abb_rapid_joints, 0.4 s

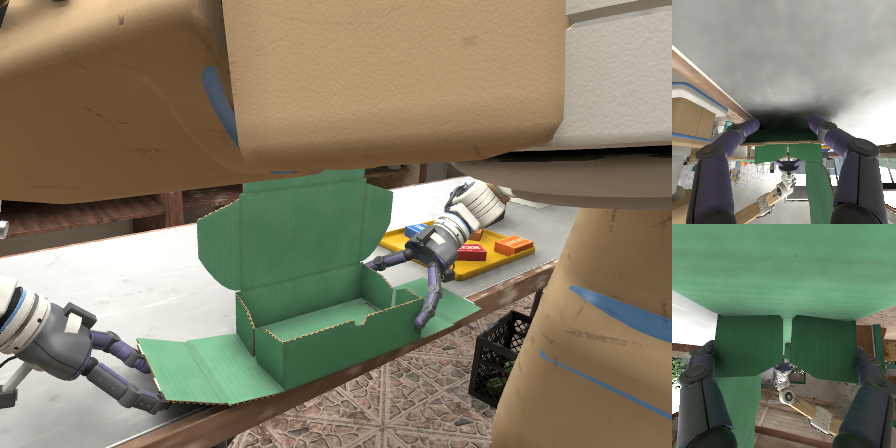R joints 72 36 -106 80 -16 26 -35, 443 -82 838, 8 83 -55, -100 9 0, 126, tips 0 -79 142, 0 84 139. L joints 81 34 -118 45 -40 59 -65, 467 269 823, -6 -70 -71, 100 -9 0, 57, tips 0 37 146, 0 -37 147. Torso joints 495. Base. Camera -18 402 1183, 73 -60 -32, -63 -78 4
T_ROB_R: MoveAbsJ [72.1,36.3,-105.9,80.4,-15.8,26.0,-35.0], vmax, fine, tool0;
T_ROB_R: g_MoveTo 126.1;
T_ROB_R: Set_thumb [0.0,-79.5,141.9];
T_ROB_R: Set_index [0.0,83.6,139.4];
T_ROB_L: MoveAbsJ [80.6,33.9,-118.3,45.2,-39.9,59.3,-64.7], vmax, fine, tool0;
T_ROB_L: g_MoveTo 57.2;
T_ROB_L: Set_thumb [0.0,36.9,145.5];
T_ROB_L: Set_index [0.0,-36.9,146.6];
Set_torso [495.2];
Set_base [0.0,0.0,0.0];

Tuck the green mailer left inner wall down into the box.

T_ROB_R: MoveAbsJ [71.7,36.3,-105.9,80.3,-15.6,25.8,-35.1], vmax, fine, tool0;
T_ROB_R: Set_thumb [0.0,-70.7,145.3];
T_ROB_R: Set_index [0.0,70.2,145.3];
T_ROB_L: MoveAbsJ [83.0,39.2,-112.3,57.4,-42.3,49.8,-63.6], vmax, fine, tool0;
T_ROB_L: g_MoveTo 57.5;
T_ROB_L: Set_thumb [0.0,37.1,145.3];
T_ROB_L: Set_index [0.0,-37.0,146.6];
Set_base [-0.1,0.0,0.0];
